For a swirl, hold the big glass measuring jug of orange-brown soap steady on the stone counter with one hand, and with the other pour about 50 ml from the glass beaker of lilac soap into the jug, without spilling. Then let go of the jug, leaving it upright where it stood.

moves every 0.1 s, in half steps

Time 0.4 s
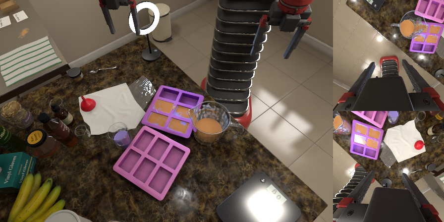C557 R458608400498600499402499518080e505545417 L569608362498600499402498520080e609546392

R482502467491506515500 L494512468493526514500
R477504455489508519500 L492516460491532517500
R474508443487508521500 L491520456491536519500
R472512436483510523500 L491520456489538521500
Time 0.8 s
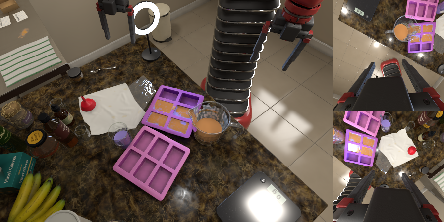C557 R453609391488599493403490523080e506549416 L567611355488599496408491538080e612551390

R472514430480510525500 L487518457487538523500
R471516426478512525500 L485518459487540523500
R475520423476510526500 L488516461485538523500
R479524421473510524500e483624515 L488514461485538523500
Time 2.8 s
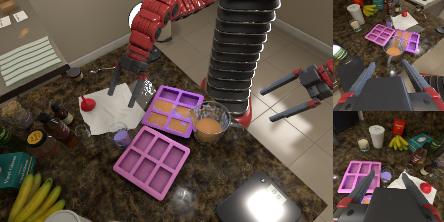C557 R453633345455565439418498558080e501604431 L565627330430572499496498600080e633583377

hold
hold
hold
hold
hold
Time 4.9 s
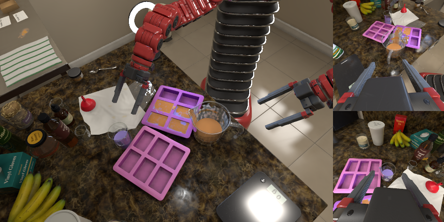C557 R453644345456565438419500558080e501616432 L566639330429571499499500600080e634595376

R502550504e504556496 L502552502e500550494
R502556502e504558496 L502556504e500554496
R502550500e504552494 L500550504e500548498
R500542502e504548494 L500544504e500544496
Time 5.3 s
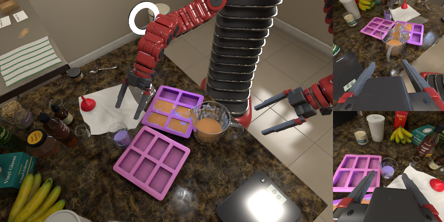C557 R453653346456565438419500558080e501625432 L566648330429571499499500600080e634604376

R500530502e502542494 L502532502e500536494
L502518502
R502506502
L500500504
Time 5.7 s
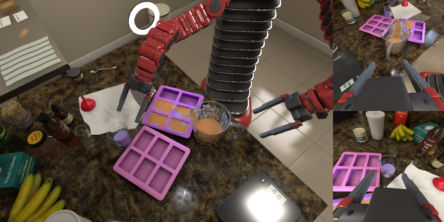C557 R453657345456564438419500558080e501630432 L566652330429571499498500600080e634609376

hold
hold
hold
R493510490 L492510500500500500472
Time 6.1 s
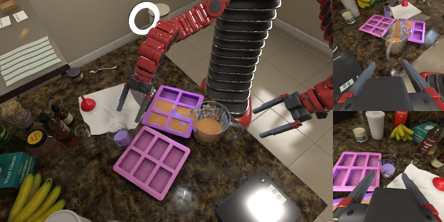C557 R453658346456565438419500558080e501630432 L566652330429571499498500600080e634609376

R485524479500502502500 L482522499500502500463
R476538467 L472534500
R471544458 L466542498500502500476
R471546460 L464542502
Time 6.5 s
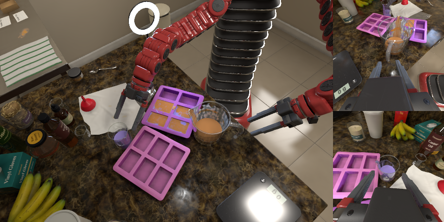C557 R448664340455565438419500558080e503631426 L561659329429570500500500600040e631609375

R474542462 L464538500
R478536463 L466534502
R478532467 L468528504
R482530469 L470526504
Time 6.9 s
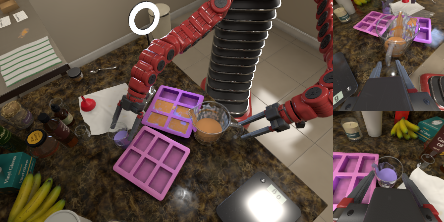C557 R444671333455564438419500558080e505630416 L555665329429570500500500600040e626610374

R480526473 L474524504
R484522473 L478522503
R487520479 L480518503
L488512503
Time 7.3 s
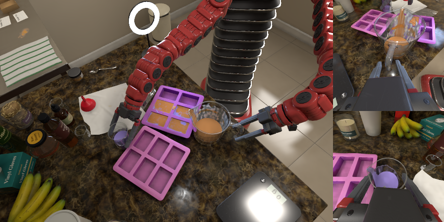C557 R440676329455564438419500559080e505627409 L551669329429571500500500600040e622611373

R500502494
hold
R502494502498500500460 L502498504500500500460
R500494502498500500460
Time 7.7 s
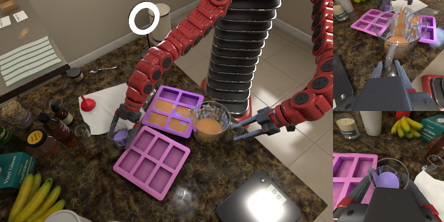C557 R441676328455564438419500558080e505626408 L550669329429571500500500600029e621611373

R500496502498500500460
R500498502500500500460
R502498502500500500490
R502498502500500500490
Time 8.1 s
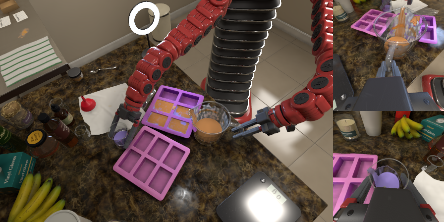C557 R440676328455564438419500558073e505626408 L550669329429571500500501600016e621612373

R502498502500500500490
hold
hold
hold
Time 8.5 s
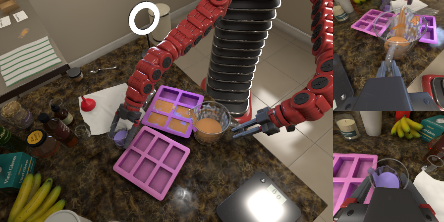C557 R441676328455564438419500558073e505626408 L550669329429571500500501600016e621612373

L502498506
hold
hold
hold
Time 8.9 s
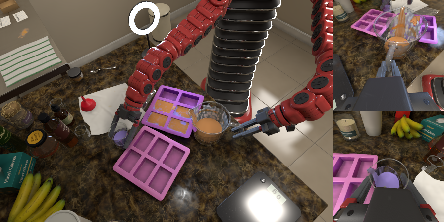C557 R441676328455564438419500558073e505626408 L550669329429571500500501600016e621612373

R502478502
R502456502
R502430502
R510420503500496502500
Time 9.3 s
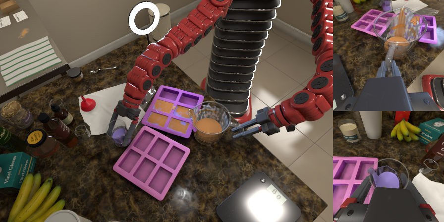C557 R441670328455564438419500558073e505624409 L550669329429571500500501600016e621612374

R524408503504488506500
R542406503509478511500
R560410502513470517500
R570422504513466523500
